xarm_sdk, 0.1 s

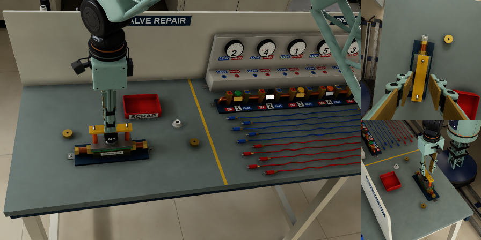R 703 539 156, 1 1 -100, 100 2 1, 42. Camera 5 567 876, 66 -23 -71, -21 -97 12
arm.set_servo_cartesian([703.0, 539.0, 156.1, 179.2, -0.8, 90.9])
arm.set_gripper_position(201)

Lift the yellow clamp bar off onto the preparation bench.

arm.set_servo_cartesian([701.8, 536.4, 138.6, 179.8, -0.1, 89.7])
